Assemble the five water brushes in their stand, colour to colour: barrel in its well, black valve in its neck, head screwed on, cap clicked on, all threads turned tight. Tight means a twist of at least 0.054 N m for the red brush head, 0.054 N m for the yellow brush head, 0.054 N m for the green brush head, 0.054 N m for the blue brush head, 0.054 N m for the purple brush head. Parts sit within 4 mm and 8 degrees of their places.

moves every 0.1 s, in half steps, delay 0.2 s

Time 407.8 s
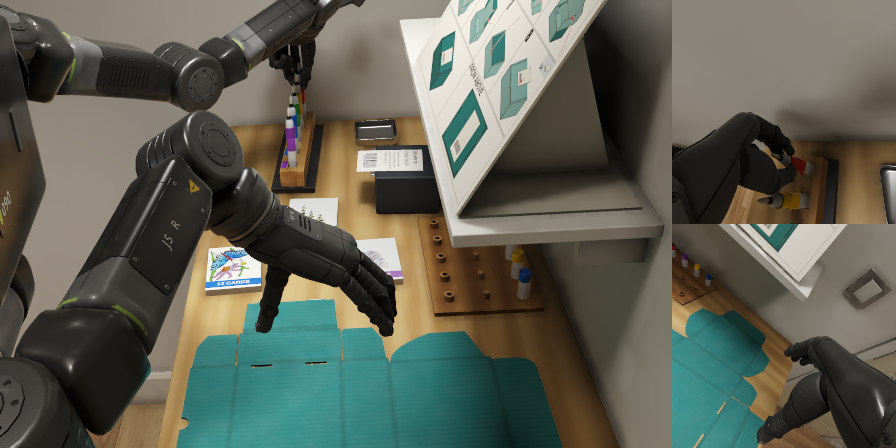C532 R494631424500600500600500509096t515488623i521606624m504606625r487607622l472604602e449593345 L478664652499600500556501417010t515466624i524441625m506442624r490459565l479461559e438628575

L497498497500580500500r500500497l501499497
L497498497500586500500t501485495
L498496499500588500500r499500497l500500498
L498496499500586500500l500500498
L498496499500586500500t500484494r500500497l500500498
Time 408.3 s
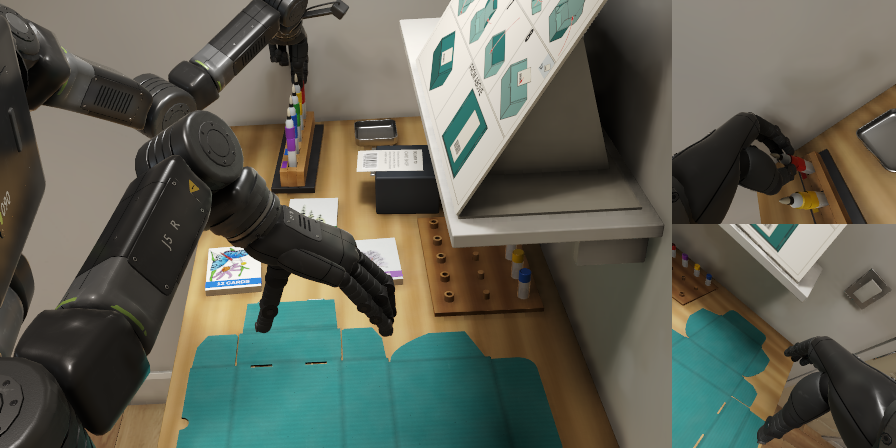C532 R494630424500600500600500509096t515488623i521606624m504606625r487607622l472604602e449593345 L478664652499600500494500400008t516465624i523441625m506442624r491459561l479460555e425641575

L498496499499572498500
L498496499499554498500r500499498l500499498
L499496498499544498500
L499496498500540500500
L499498498500542500500t498484494m500506497r500499499l500499499
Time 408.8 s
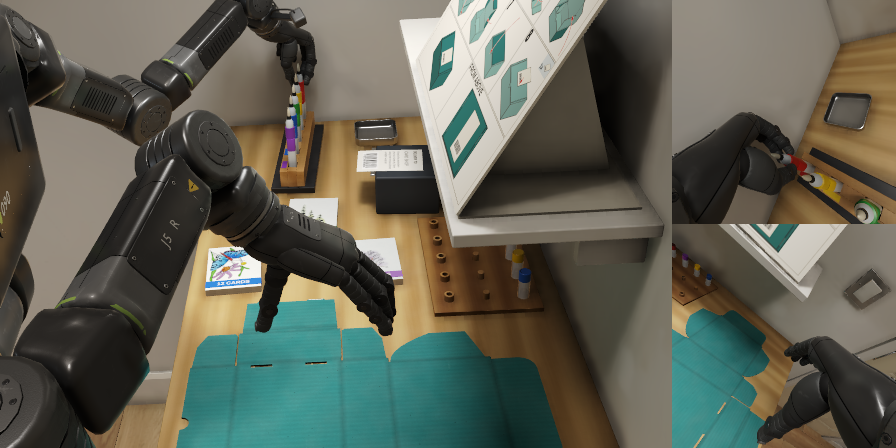C532 R494630425500600500600500509096t515488623i521606624m504606625r487607622l472604602e449593345 L478664652500600500436500423008t517465624i523441625m506443624r490459557l479459552e414643579

L499498498500542500500
L499496498498542501500
L499496498498542501500t496484494i499511496m500504498r499499499
L499496498500542500500
L499496496499542498500
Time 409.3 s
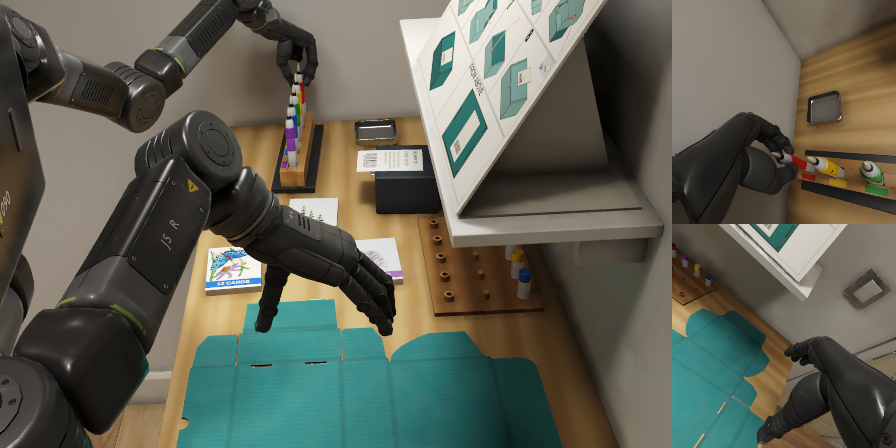C532 R494630425500600500600500509096t515488623i521606624m504606625r487607622l472604602e449593345 L478664653499600500412499452008t518465623i523440625m506444624r490458556l478458551e411639584

L499496496500542500500
L499496498500496500500t495485494m500503499r500499500
hold
hold
hold
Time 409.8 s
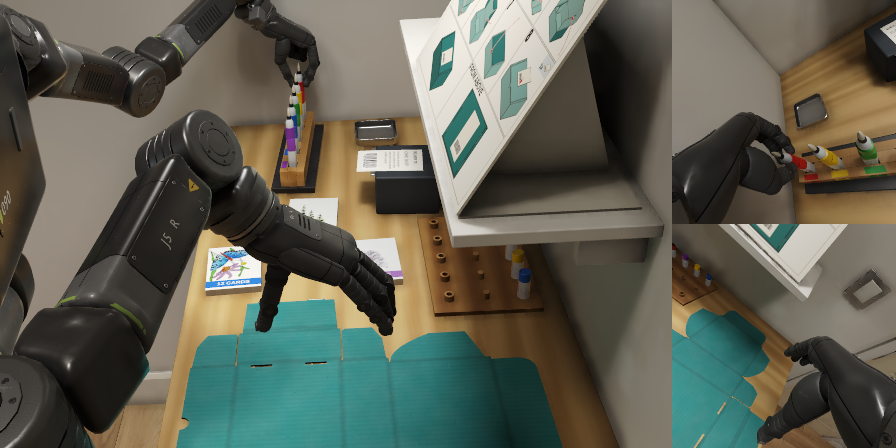C532 R494630425500600500600500509096t515488623i521606624m504606625r487607622l472604602e449593345 L478664653500600500405500468007t516465623i525441625m506445624r490457556l478458551e411634587

hold
hold
hold
hold
hold
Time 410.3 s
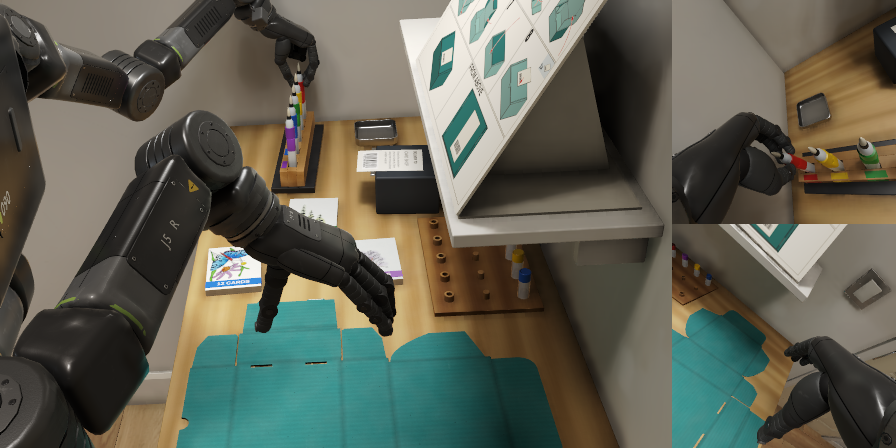C532 R494630424500600500600500509096t515488623i521606624m504606625r487607622l472604602e449593345 L478664653500600500406500467007t515465623i525441625m506445624r490457556l478458551e411635586

L499498496500488500500
L499498496500476500500
L499498496500466500500
L499496498500460500500t498487496m500503499
L501496498500462500500
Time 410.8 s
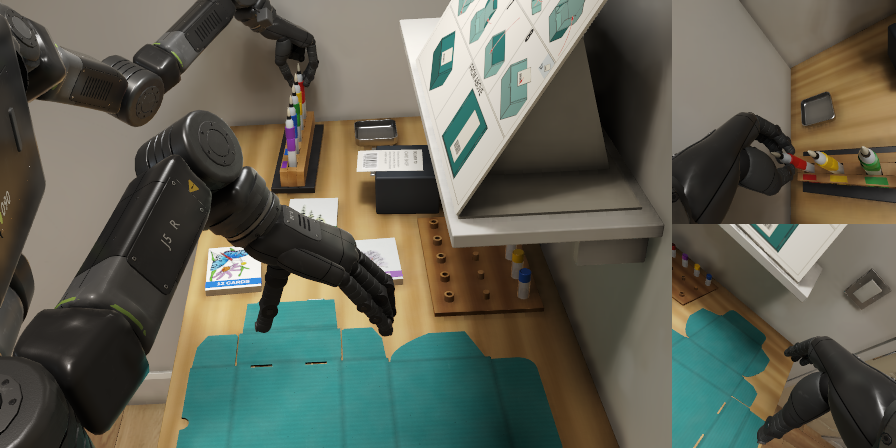C532 R494630424500600500600500509096t515488623i521606624m504606625r487607622l472604602e449593345 L478664653500600500410500456007t514464623i525441625m506444624r490457556l478458551e411637585

L499496498500470500500t500490497i498507498m500503499
L499496498501482502500t501496499i499502500m500501500
Lt501500500i500499500m500500499
Lt501501500i500498500m500499500
Lt501502500i500498500m500498500
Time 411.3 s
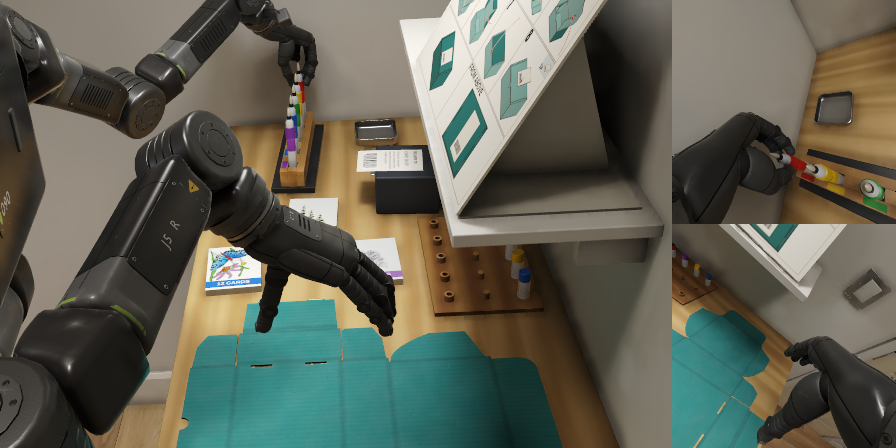C532 R494630424500600500600500509096t515488623i521606624m504606625r487607622l472604602e449593345 L478664653500600500424500435008t512465623i525441625m506443625r490457556l478458551e411641582

Lt500502499i500497500m500497500
Lt501506500i500494500m500492500r500501501l500501501
Lt501507500i500493500m500491500r500500503
Lt502506501i499495500r500502506l501502505
L499498498r500501503l501501504
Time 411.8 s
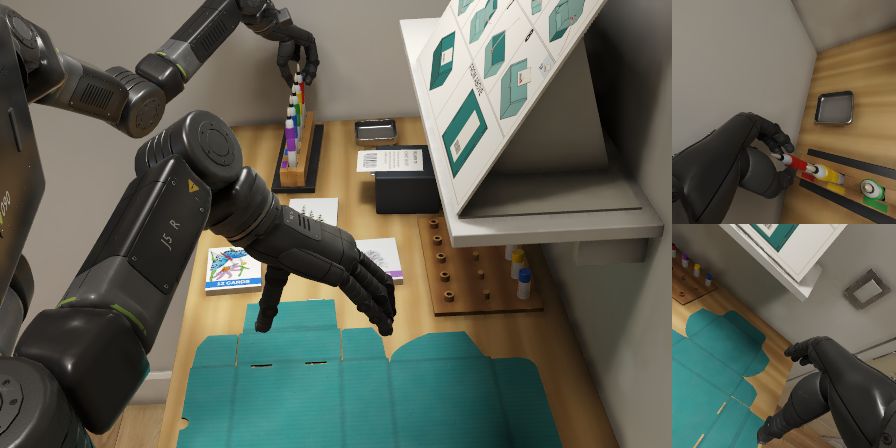C532 R494630424500600500600500509096t515488623i521606624m504606625r487607622l472604602e449593345 L478664653499600500424500435022t513471623i525434625m506435625r490458557l478459551e411641582

Lt501502501i499499500r500502506l501502504
Lr500501505l500501504
Ll500500504
hold
hold
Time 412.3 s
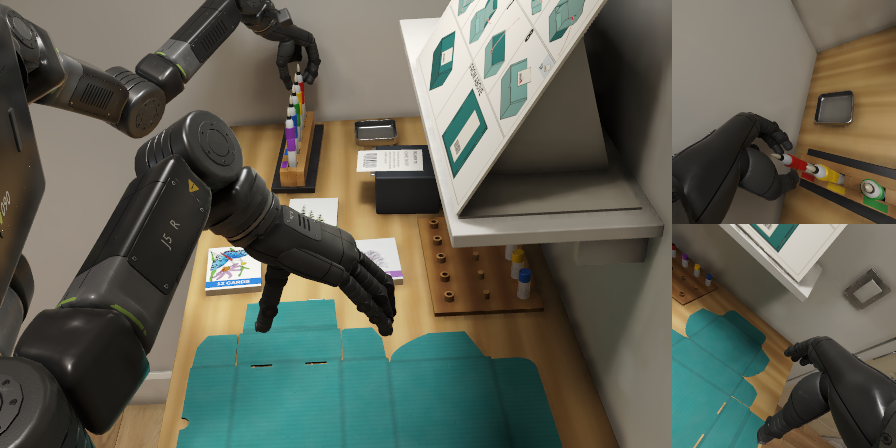C532 R494630424500600500600500509096t515488623i521606624m504606625r487607622l472604602e449593345 L478664653499600500424500435028t514475624i524431625m506432625r490460565l478461558e411641582

L512478492499498498500
L532458487498498494500
L557448480500496492500
L577452472499494490500
L590460466499492488500
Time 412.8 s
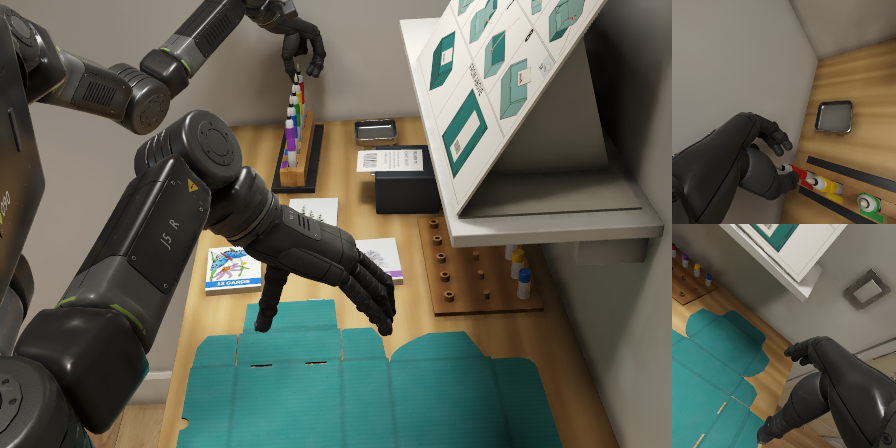C532 R494630424500600500600500509096t515488623i521606624m504606625r487607622l472604602e449593345 L482659651502600500425501434029t514475625i524431625m506432625r490460566l478461559e413639583

L592466464498492486500
L592470459498494484500
L589472456500496484500
L578476447501500483500
L559480436503506482500
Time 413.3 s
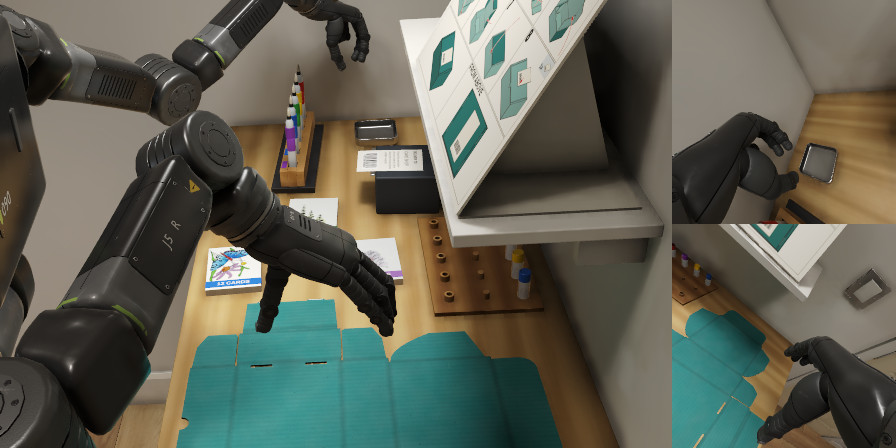C532 R494631424500600500600500509096t515488623i521606624m504606625r487607622l472604602e449593345 L506650642513599498430508429029t514475625i524431625m506432625r490460566l478461559e427634579

L509496429506516486500
L458514427506524490500e448578471
L434530427501524498500
L434538429497518503500
L440544428496510507500
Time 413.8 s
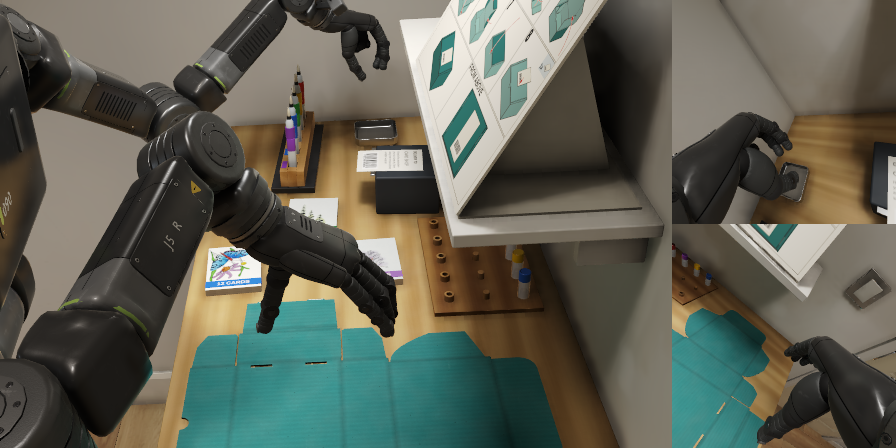C532 R494631424500600500600500509096t515488623i521606624m504606625r487607622l472604602e449593345 L509651624525597499422519440029t514475625i524431625m506432625r490460566l478461559e424647570

L443546429499504511500
L449542436503496512500
L456534448507490510500
L466524460508488508500
L472518468508490506500
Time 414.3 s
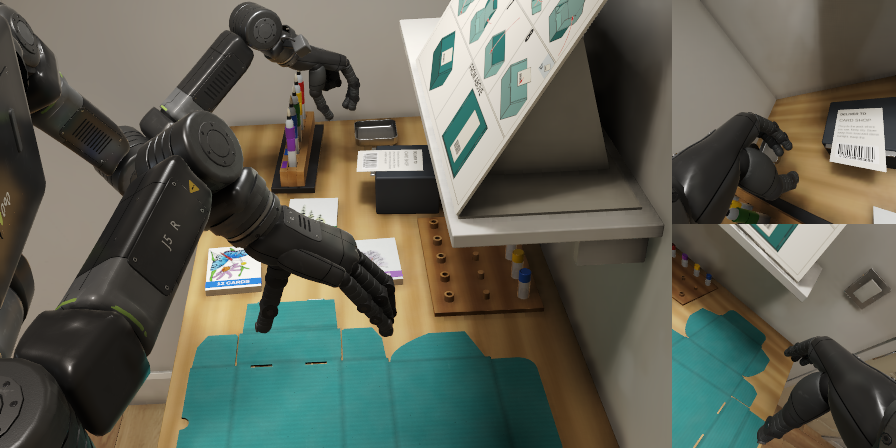C532 R494631424500600500600500509096t515488623i521606624m504606625r487607622l472604602e449593345 L495662607518598500421514440029t514475625i524431625m506432625r490460566l478461559e411660560

L484510482
L494504493502498501500
hold
hold
hold
